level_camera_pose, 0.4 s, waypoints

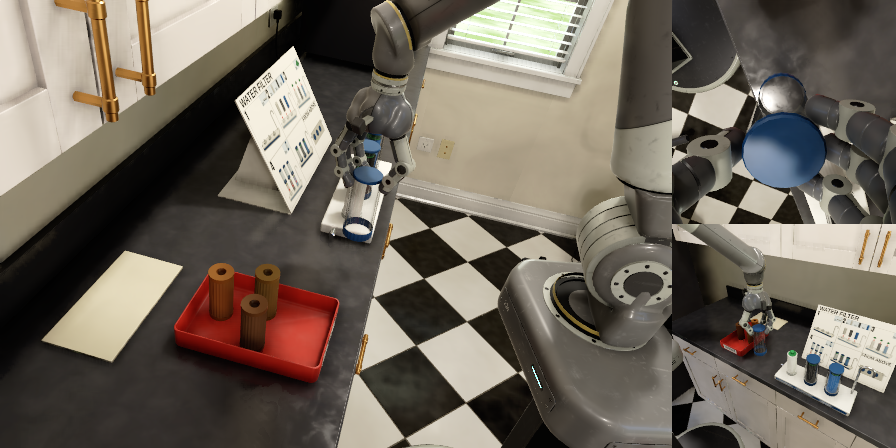R 130 487 805, -1 100 0, -83 0 55, 53, tips 0 -39 175, 30 24 178, 0 37 178, -30 20 178. Camera 1640, 8 60 79, 99 -14 0
R533622451499600500417500555053t500500500i500500500m500500500r500500500

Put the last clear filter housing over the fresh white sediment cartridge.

R533614464500600500400500491038t500528491i500484495m500485497r500485495
